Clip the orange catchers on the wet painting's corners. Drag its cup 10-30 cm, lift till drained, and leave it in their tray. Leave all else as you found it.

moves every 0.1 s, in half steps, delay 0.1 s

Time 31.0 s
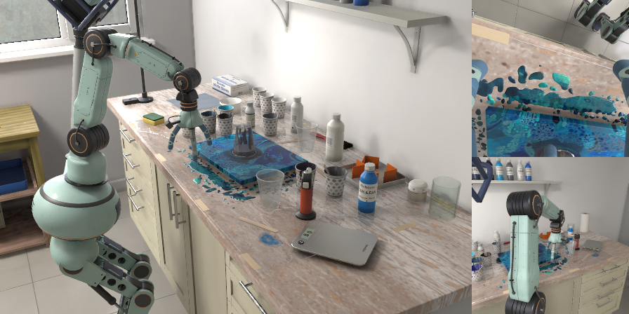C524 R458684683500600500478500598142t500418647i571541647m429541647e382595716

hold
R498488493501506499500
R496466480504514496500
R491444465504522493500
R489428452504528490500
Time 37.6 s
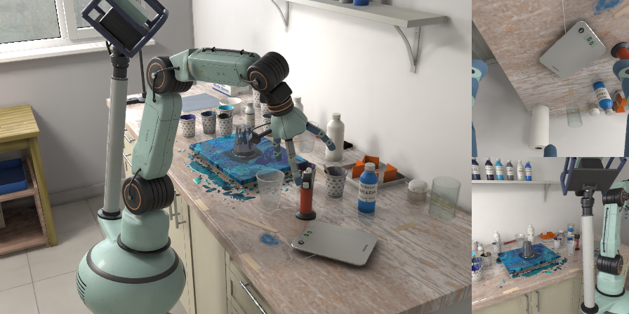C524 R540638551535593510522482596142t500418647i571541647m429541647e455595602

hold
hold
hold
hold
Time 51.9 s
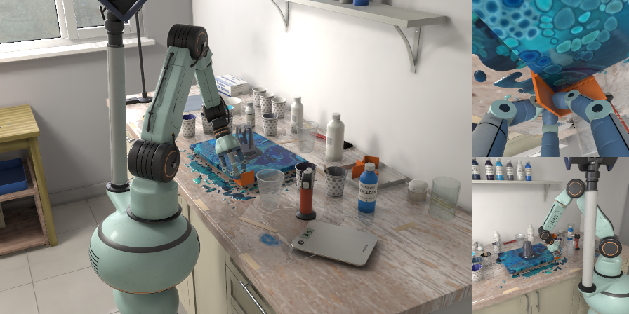C524 R498707672532583455582451469000t500495645i507506646m494503646e463583654

Rm526485478
hold
Ri473482478
R503514497
R504516496
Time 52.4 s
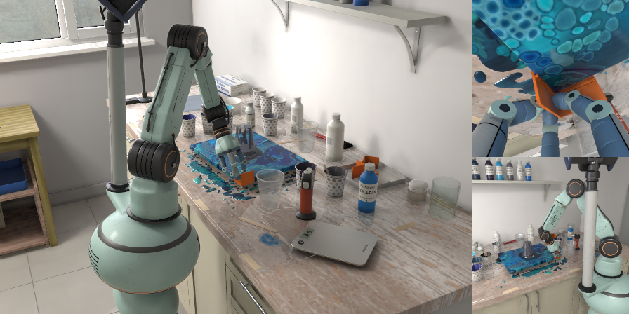C524 R498707672532583455582451469000t500495645i507507646m494503646e463583654

R503518494
R503518494501498501500
hold
R503518494499500501500
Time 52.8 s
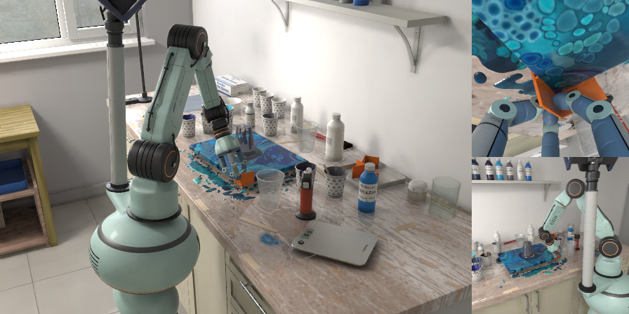C524 R498707672533583455582451469000t500496644i507508646m494504646e463583654

hold
hold
R501510496500500500500
R501504499499500499500
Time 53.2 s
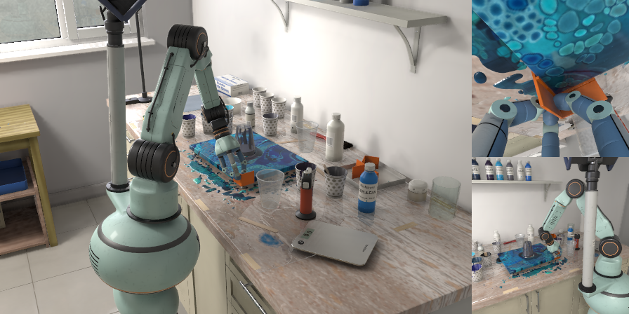C524 R498707672533583455582451470000t500496644i507508646m494504646e463583655

R501504499
R500502500
R500498500499500499500
R499494501497500497500
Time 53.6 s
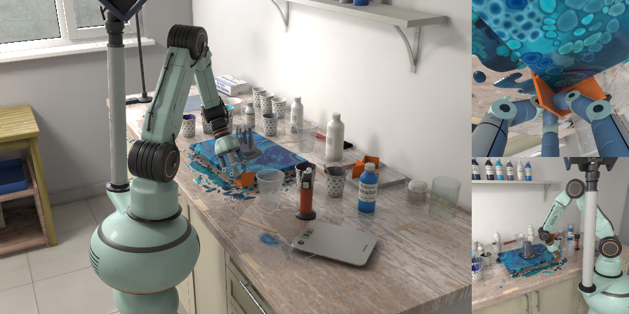C524 R498707672534582454582450470000t500495645i507507646m494503646e463583655

hold
Ri472483477
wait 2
R500502500t500511494i485490490m514492490
R500504500t500499500i499500500m501500500
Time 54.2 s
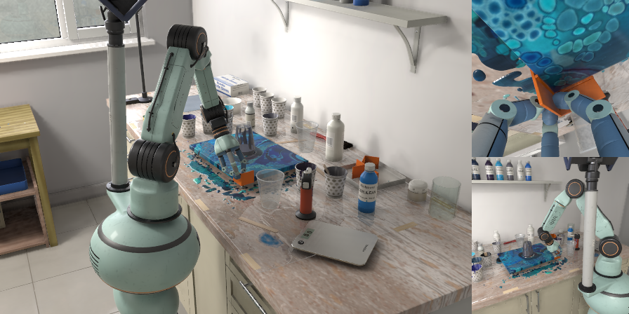C524 R498706672535581453581449471000t500495645i508506646m494503646e463584655

Rt500498500i502501500m498501500
R500502500t500496500i503502500m497502500
Rt500490500i508504499m491506500
Rt500486500i511505499m490506500
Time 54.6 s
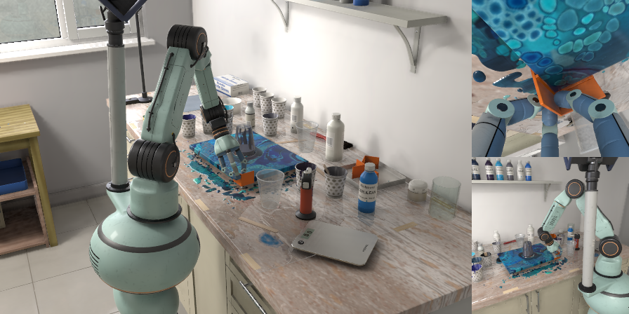C524 R498707672535581453581449471004t500492646i510508647m492504646e463584655

Ri507502500m491506500
Rt500495501
R499496501t500500501i500499501m499501501
R497474503
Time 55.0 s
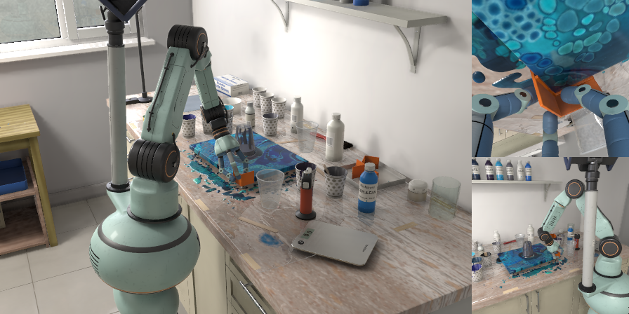C524 R498707672535581453581449471026t500478646i519511646m482510646e463584655

R503450505i499499500
R532436507506504500500
R561434509511508499500
R584444511518512498500
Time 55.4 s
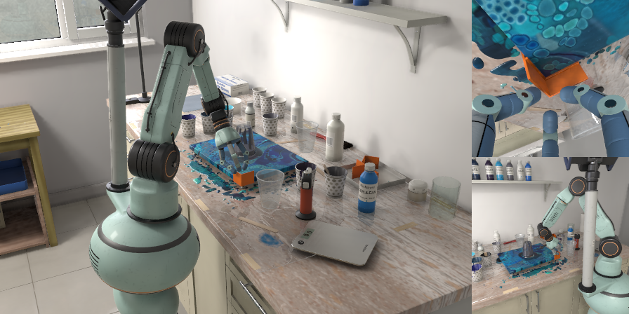C524 R500698674534582455581450469025t500479647i518510647m483510647e461580649

R594460512521516497500
R601468513525518496500
R598476513527518494500
R601482513528518496500
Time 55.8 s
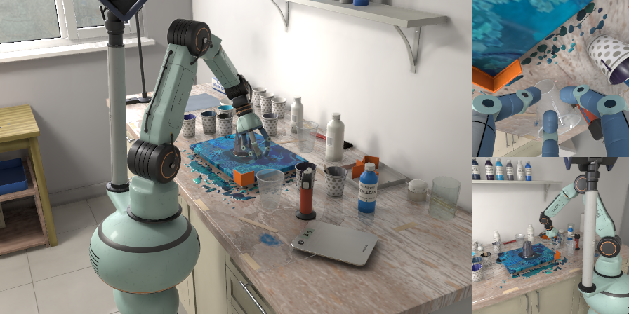C524 R520688677530588465576455452025t500480647i518510646m483510647e466578642

R604488513528518496500
R604492513527518494500
R601496513527516494500
R603500514528516496500
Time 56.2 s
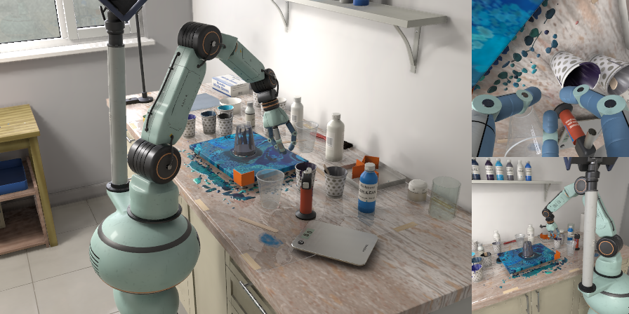C524 R543685680529593479566465434025t500480647i518510646m483510647e475580640

R603504514528518496500
R603508514527518494500
R600512514525516496500
R600516514525514496500
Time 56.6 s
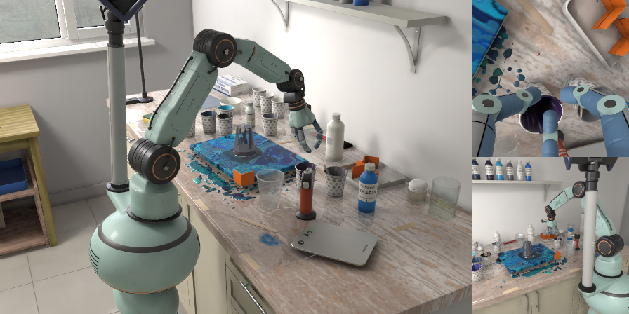C524 R565685684530595494555478420025t500480647i518510646m483510647e486586640

R600520514522514496500
R599524516520514496500
R599530516520512496500
R596536513517510496500
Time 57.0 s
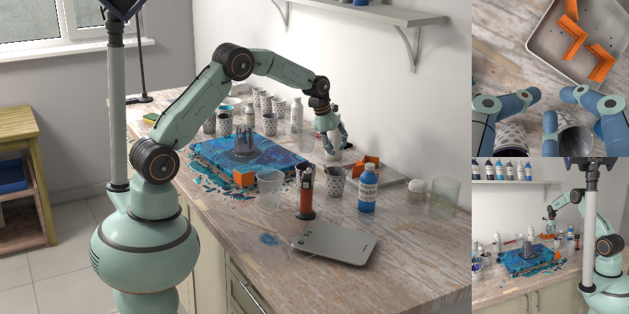C524 R591690688532594508544493411025t500480647i518510646m483510647e503602642

R590540514514508496500
R574538513
R553532510504502498500
R527520506
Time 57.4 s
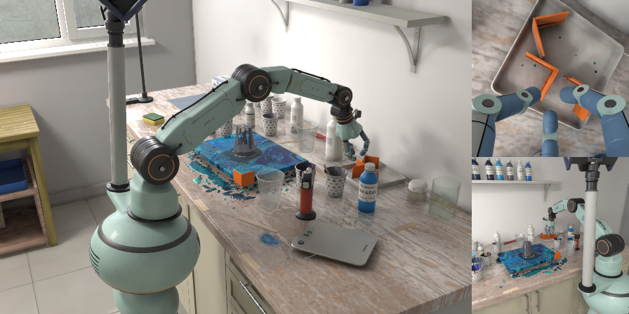C524 R607696690533593514540499408025t500480647i518510646m483510647e512615643

R507508504
hold
hold
hold
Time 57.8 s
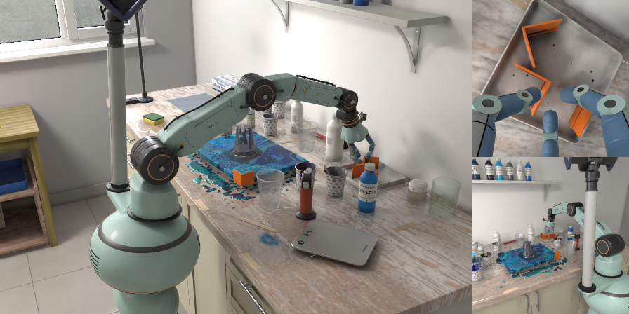C524 R611699691534593515540500408025t500480647i518510646m483510647e514621644

hold
R500514500
R501530501501502499500
R504542501
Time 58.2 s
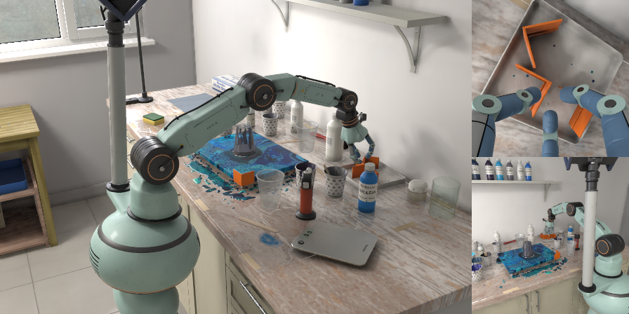C524 R611700691534593515540500408025t500480647i518510646m483510647e515621644

R507542504
R509534502
R506524503
R503512500
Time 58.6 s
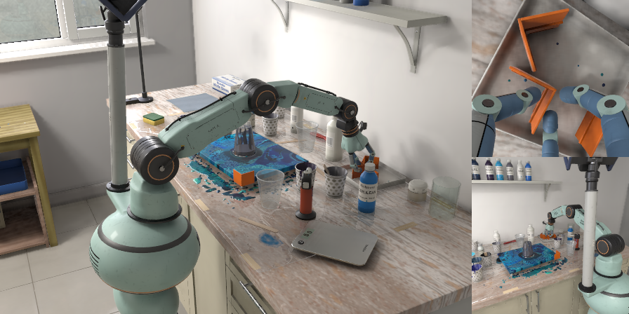C524 R612709692535593515539500408025t500480647i518510646m483510647e516626645

R500504500
hold
hold
Rt500505500i496498500m505497500
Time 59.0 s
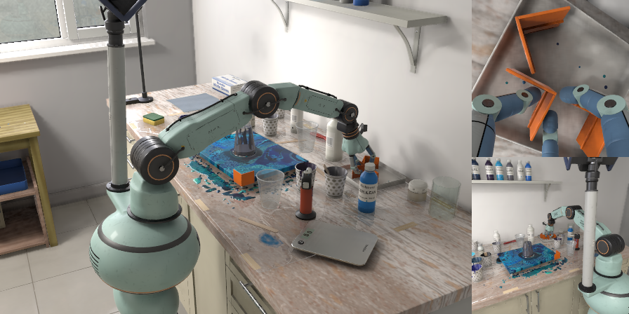C524 R613710692535593515539500408025t500480647i518510646m483510647e517627645

hold
Rt500505500i496498500m505497500
Rt500505500i496498500m505497499
Rt500505500i496498500m505497499
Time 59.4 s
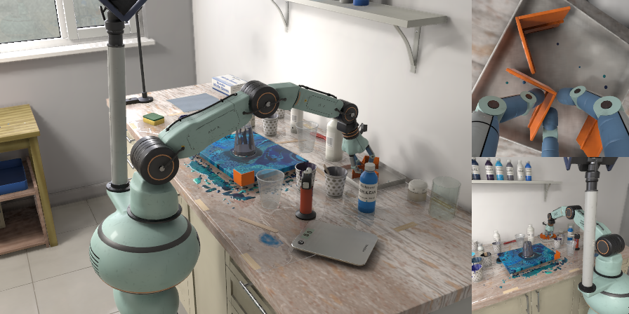C524 R613710692535593515539500408014t500485647i514508647m487507647e517627645

Rt500505500i496497500m505497500
Rt500505500i496497500m504498500
Rt500500499i495497500m501500500
Rt500500499i495497499m500500499
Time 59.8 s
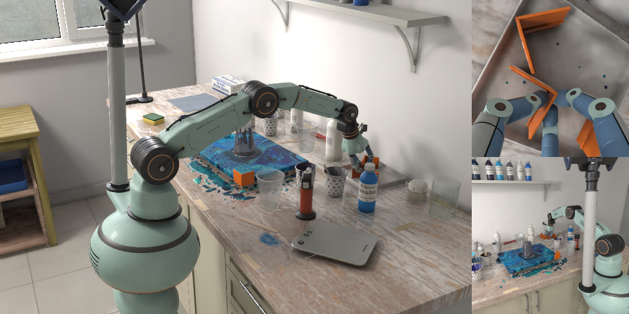C524 R613710692535593515539500408006t500489647i511506647m491505647e517627645

Ri494496499
Rt500505498i495497497m506496497
Rt500514493i485491490m517490490
Rt500522487i477486481m525485481
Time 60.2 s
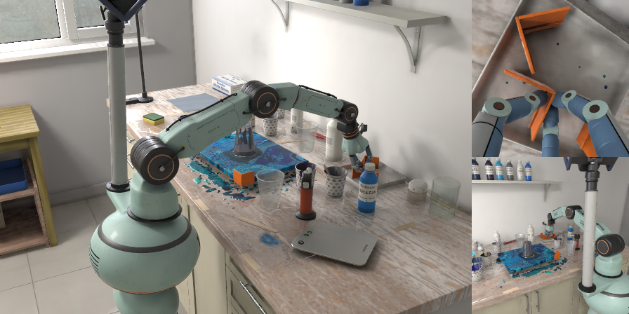C524 R613710692535593515539500408004t500488647i507504647m492505646e517627645

Rt500523485i474485478m526484478
R500486500i475485478m525484479
R499462501t500522486m525484478
R479446508500498500500t500521487i474485478
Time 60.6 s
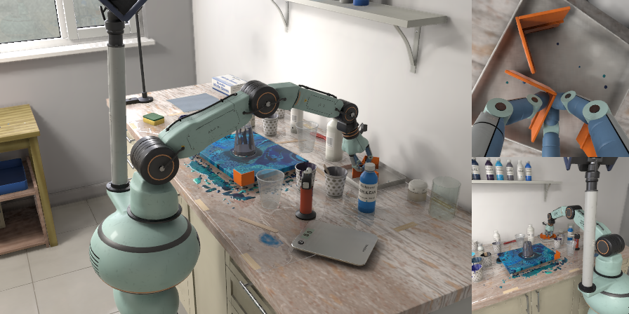C524 R613709692535593515539500408000t500491646i506504646m495504645e517627645

R446446519500492500500
R418458526500490500500
R405476531499492501500
R403488534499492501500
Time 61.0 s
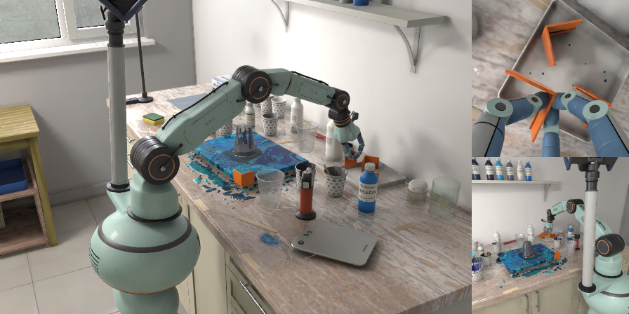C524 R602698695535592517543500410000t500491646i505504646m495504645e509612644

R403496534499490501500
R401500532500490500500
R403502531500492500500
R412502529500494503500
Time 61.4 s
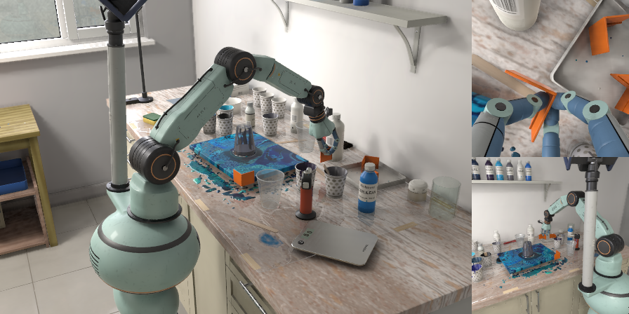C524 R581697702534592518549500413000t500491646i505504646m495504645e497599646

R432502525500494503500
R457502515
R482502505499498501500
hold
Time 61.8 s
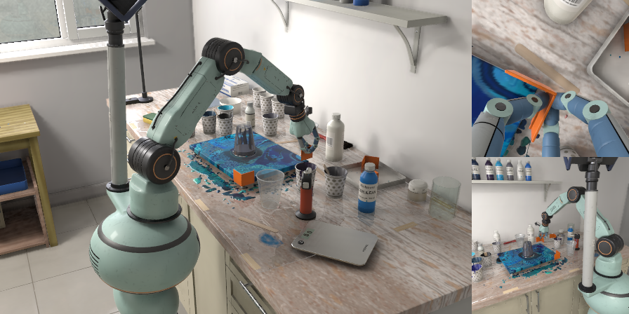C524 R565698707532593520552500415000t500491646i505504646m495504645e490593647

hold
hold
R504512501502502504500
R506522503502504507500
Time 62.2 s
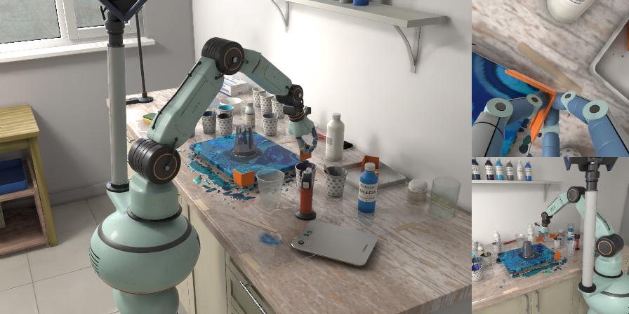C524 R565698708532593520553500415000t500491646i505504646m495504645e490593647

R504526501502504507500
R500522503500502506500
R493518502
R490516502
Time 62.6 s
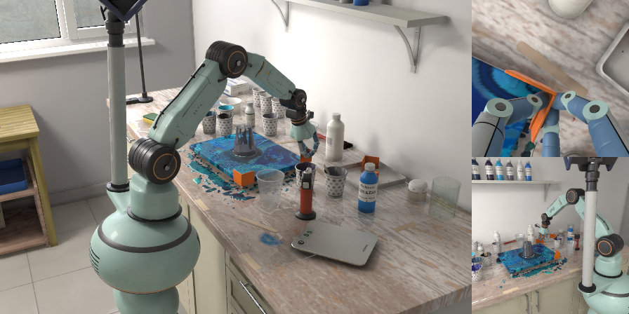C524 R565703708528594520551503414000t500491646i505504646m495504645e493596649

R493514502
R497516500
R500516500
R500516500
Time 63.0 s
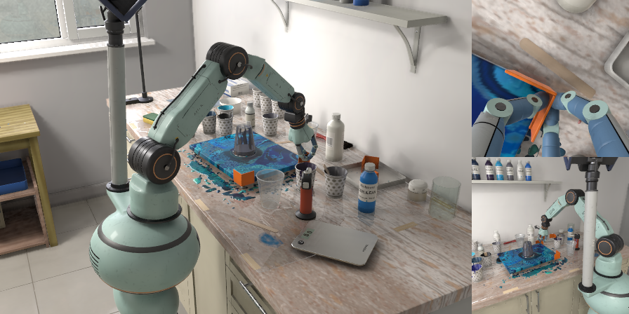C524 R564706708527594520551503414000t500491646i505504646m495504645e493597649

R501520501
R501524501m525484479
R501526501
R503528500
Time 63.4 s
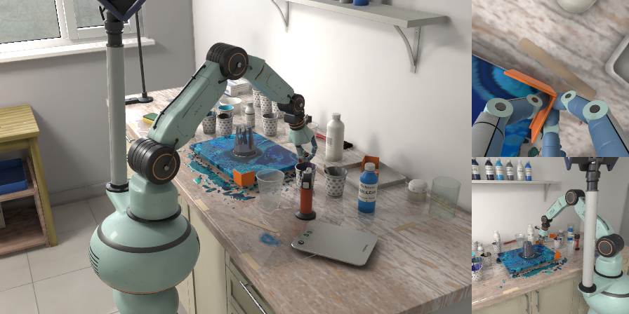C524 R564706708528594520551503414000t500491645i505504645m495504645e493598650

R503530500
R501528501
hold
hold
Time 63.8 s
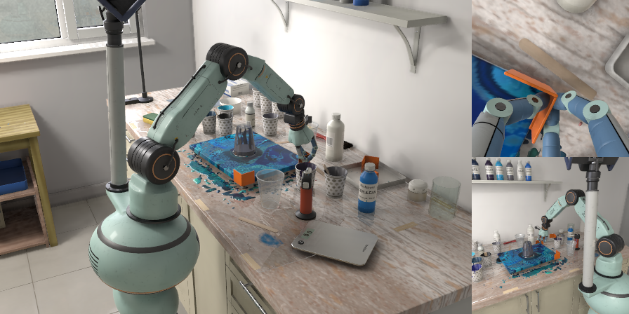C524 R564707708529594521551504414000t500492645i505504645m495504645e493598650

R501534501
R501538501
R501540501
hold
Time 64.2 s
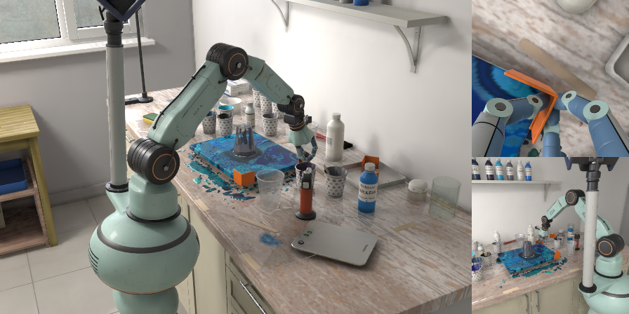C524 R564707708529593521551504414000t500492645i506504645m496505645e494598650

R503536500
hold
R503538500
R503542500
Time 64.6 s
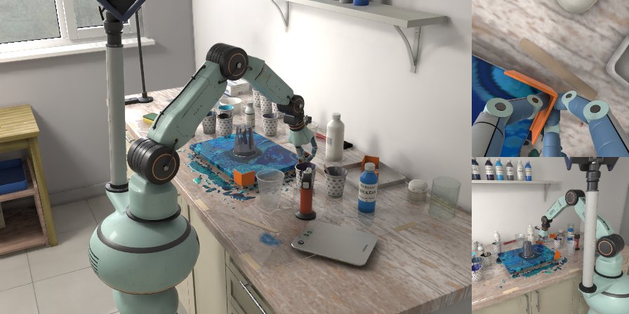C524 R564707709529593521551504414000t500492645i506504645m496505645e494598650

R503548500
hold
hold
R501532499496500502500
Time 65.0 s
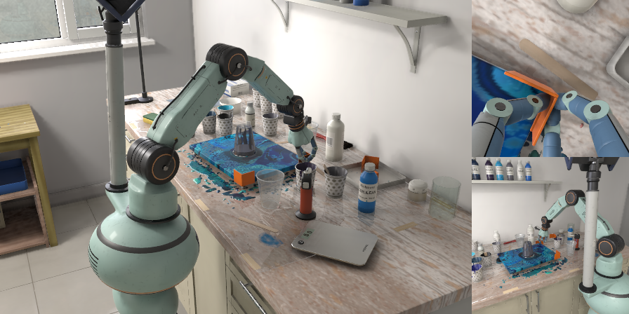C524 R564707709529593521551504414000t500492644i506505645m496505645e494598650

R501518499497500500500
R501508499i474484478
R500502497
R499496499499500499500
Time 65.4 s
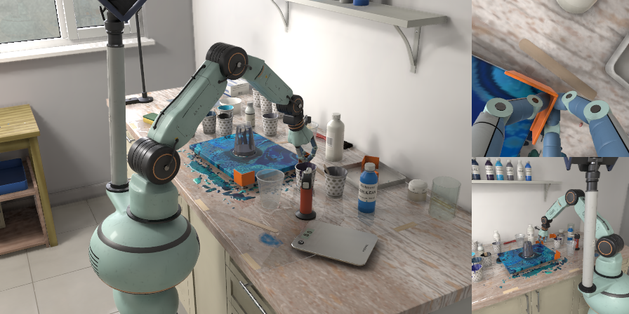C524 R564707709530593520551503414000t500492645i506505645m496505645e493598650

R499492499500500497500
hold
hold
hold
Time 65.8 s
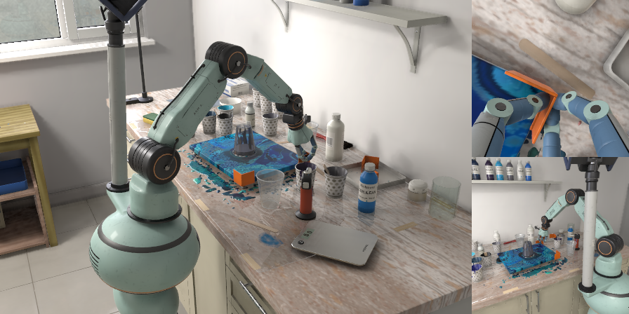C524 R564706708531593520551502414000t500492645i505505646m495505645e492597649

R500502500t500516491i480487485m519487485
R500506500t500506498i493495496m507495496
Rt500499500i501500500m499500500
Rt500497500i502501500m497501500
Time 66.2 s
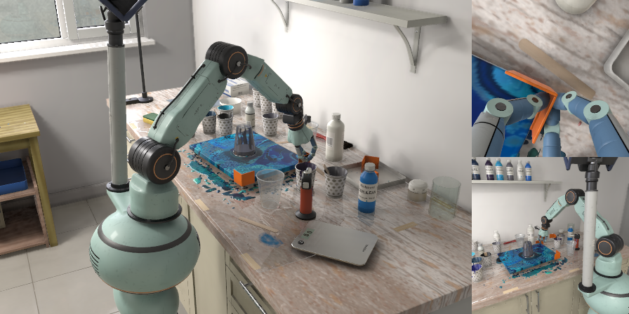C524 R564707708531593520551502414000t500491646i506505646m495506646e492597650

Rt500495499i504502499m496502499
Rt500488500i509505500m490504500
Ri510504500m489504501
Rt500494501
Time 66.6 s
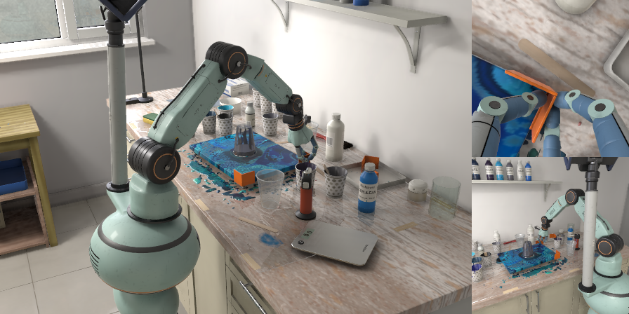C524 R564707708531593520551502414010t500485645i510507646m491508645e492597649

R500498500t500500501m496501501
R497478500
R500456497503500500500
R521450495513506504500
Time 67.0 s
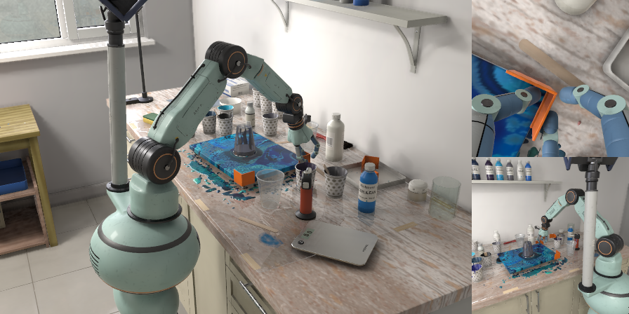C524 R564705709531593520551502414025t500479647i518510646m482510647e492596649

R549460496522512509500
R575480497526514510500
R588494498527516508500
R593502498527516508500
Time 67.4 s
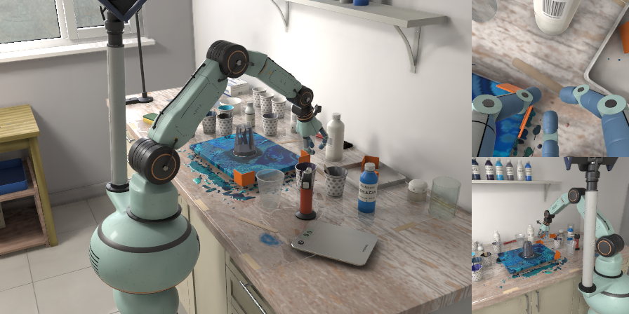C524 R573696708528591531544516412025t500480647i518510646m482510647e495596645

R596506498527514508500
R598512496526514507500
R599514497526514507500
R596514498527514508500
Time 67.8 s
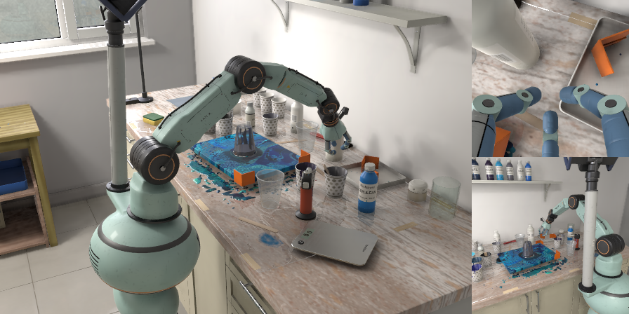C524 R594697708526585545532536412025t500480647i518510646m482510647e508609642

R592514499529514507500
R575512497523512504500
R555508498516510503500
R528502501
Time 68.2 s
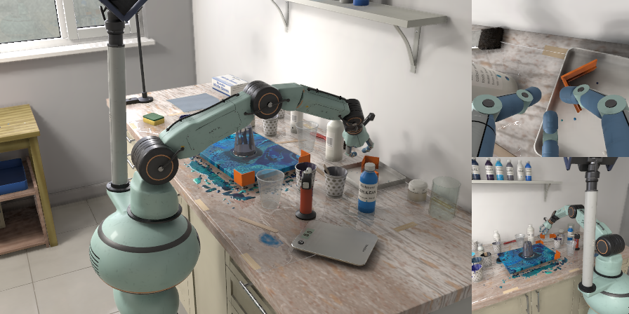C524 R613699708526577558521554418025t500480647i518510646m482510647e520628639

R508502500503502500500
R500500500
hold
R499502501
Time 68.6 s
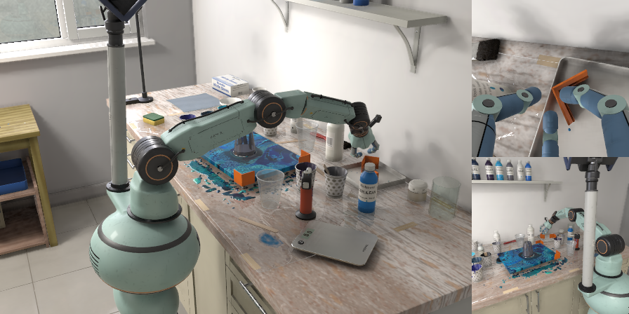C524 R617700708527576560518557420025t500480647i518510646m482510647e522633639

R500514503500498500500
R500526506500496500500
R503538508
R505542510
